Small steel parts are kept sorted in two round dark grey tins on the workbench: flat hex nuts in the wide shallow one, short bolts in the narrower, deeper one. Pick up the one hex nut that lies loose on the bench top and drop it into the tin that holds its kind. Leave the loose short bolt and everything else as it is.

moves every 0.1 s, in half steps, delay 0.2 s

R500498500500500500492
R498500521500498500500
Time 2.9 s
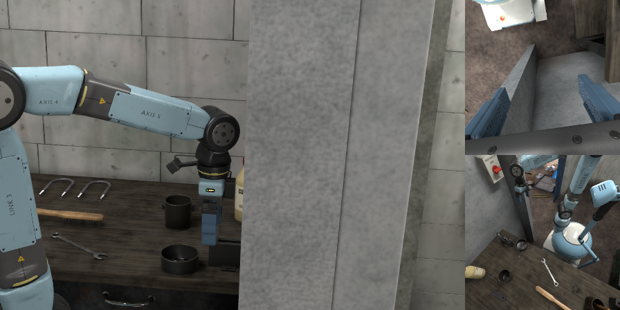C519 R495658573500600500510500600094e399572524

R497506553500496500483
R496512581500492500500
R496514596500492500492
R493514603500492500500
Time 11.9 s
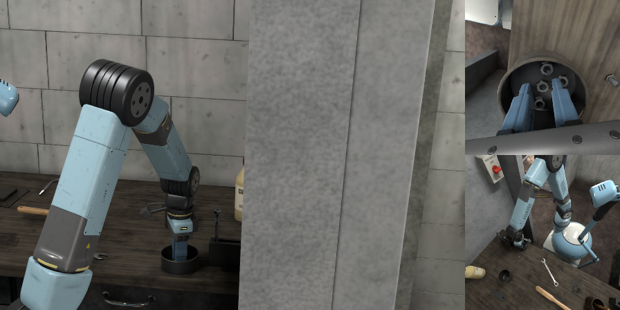C519 R472714645500600500472500596028e445580567

R498398499500500500540
R498416499498500499540
R500450500500500500537
hold
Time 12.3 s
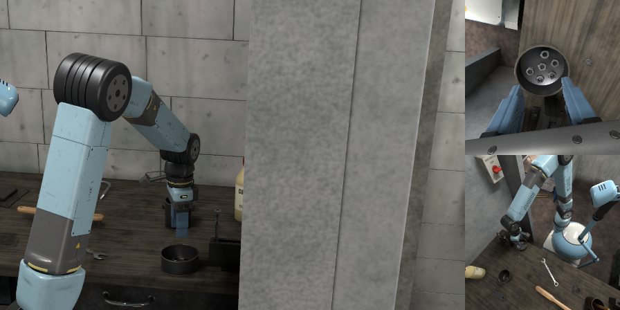C519 R472691645500600500472500596057e436575556

R500498500
hold
hold
hold
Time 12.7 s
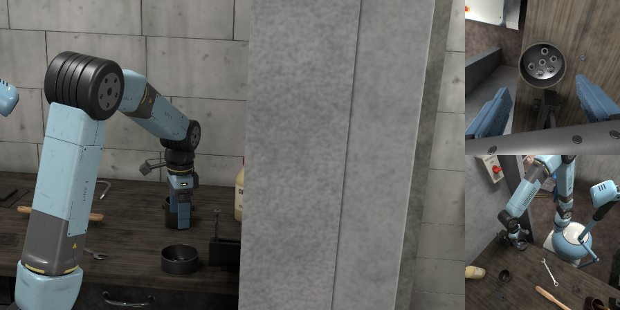C519 R472685645500600501472499596093e434575554

hold
hold
hold
hold
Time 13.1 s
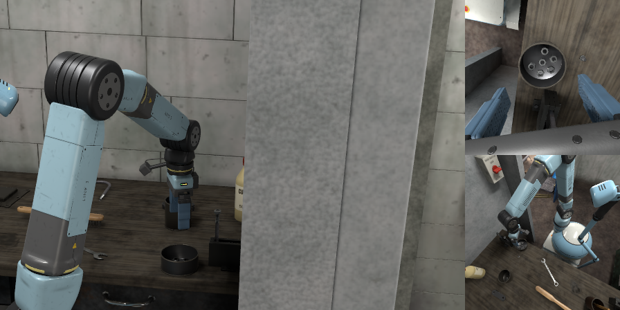C519 R472685645500600500472500596094e434575554

hold
hold
hold
hold
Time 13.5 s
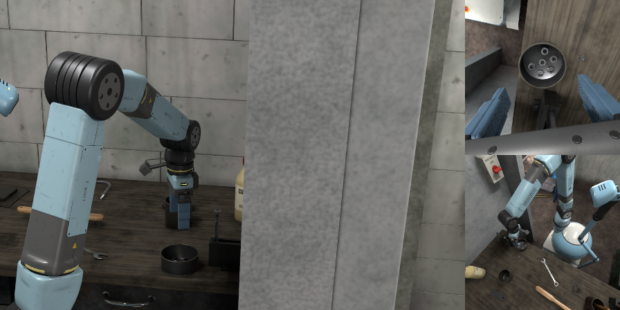C519 R472685645500600500472500596094e434575554

done
